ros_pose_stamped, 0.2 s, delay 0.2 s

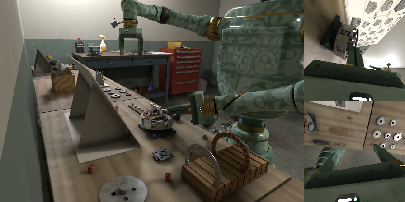R 501 -367 261, 0 0 -100, 36 -93 1, 110. L 500 -15 86, 70 -67 -23, 17 -15 97, 2. Base. Camera 907 526 342, -49 -82 -31, -86 51 2
right_pose: {position: {x: 0.5009, y: -0.3672, z: 0.2614}, orientation: {x: 0.983, y: 0.181, z: 0.001, w: 0.003}}
right_gripper: {position: 0.1100}
left_pose: {position: {x: 0.5004, y: -0.0148, z: 0.0865}, orientation: {x: 0.720, y: 0.309, z: 0.244, w: 0.572}}
left_gripper: {position: 0.0021}
base: {forward: 0.0000, left: 0.0000, turn_left: 0.000}

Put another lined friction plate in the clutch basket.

right_pose: {position: {x: 0.5010, y: -0.3671, z: 0.2614}, orientation: {x: 0.983, y: 0.182, z: 0.002, w: 0.003}}
left_pose: {position: {x: 0.5008, y: -0.0150, z: 0.0787}, orientation: {x: 0.720, y: 0.309, z: 0.244, w: 0.572}}
left_gripper: {position: 0.0000}
base: {forward: 0.0000, left: 0.0001, turn_left: 0.000}
